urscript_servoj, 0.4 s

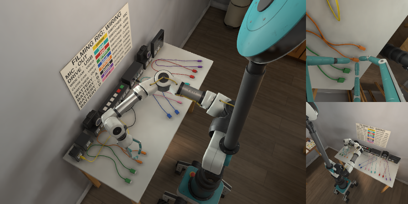R joints 105 4 -106 74 -59 88 63, 441 138 57, -38 -2 -93, -92 -4 38, 24, tips 0 -29 167, 12 7 200, -11 7 199. Torso joints 248. Base. Camera 146 500 1367, 25 -47 -85, -88 -47 0
servoj([1.8332, 0.0623, -1.8419, 1.2923, -1.0229, 1.5292, 1.1012])
rq_move(220)
set_thumb([0.000, -0.029, 0.167])
set_index([0.012, 0.007, 0.200])
set_middle([-0.011, 0.007, 0.199])
set_torso([0.248])
set_base([0.000, 0.000, 0.0000])

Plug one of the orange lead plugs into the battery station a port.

servoj([1.8253, 0.0865, -1.8469, 1.3154, -1.0381, 1.5146, 1.0936])
set_base([0.000, 0.000, -0.0002])
